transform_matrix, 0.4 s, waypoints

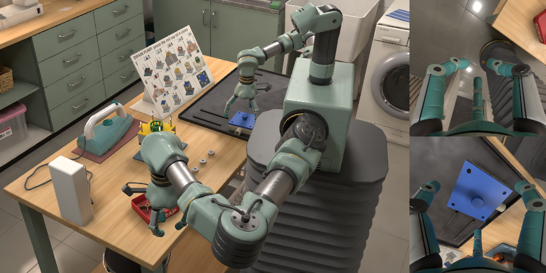R 306 -423 67, 1 0 -100, 15 99 0, 138, tips 0 -77 146, 67 39 147, -67 39 147. L 336 402 225, 0 0 -100, 71 -70 0, 37, tips 0 27 146, 23 -13 146, -23 -13 146. Base. Camera 14 1153 1060, 23 -79 -57, -96 -28 0
right matrix: -0.989 0.150 0.005 0.306 0.150 0.989 0.002 -0.423 -0.005 0.003 -1.000 0.067; gripper: 0.138; thumb: 0.000 -0.077 0.146; index: 0.067 0.039 0.147; middle: -0.067 0.039 0.147
left matrix: 0.700 0.714 -0.001 0.336 0.714 -0.700 0.002 0.402 0.001 -0.002 -1.000 0.225; gripper: 0.037; thumb: 0.000 0.027 0.146; index: 0.023 -0.013 0.146; middle: -0.023 -0.013 0.146
base: 0.000 0.000 0.000

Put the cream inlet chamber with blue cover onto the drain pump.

right matrix: -0.989 0.151 0.005 0.305 0.151 0.989 0.002 -0.423 -0.005 0.002 -1.000 0.031; index: 0.066 0.039 0.147
left matrix: 0.700 0.714 -0.001 0.336 0.714 -0.700 0.003 0.402 0.001 -0.003 -1.000 0.225; thumb: 0.000 0.026 0.146
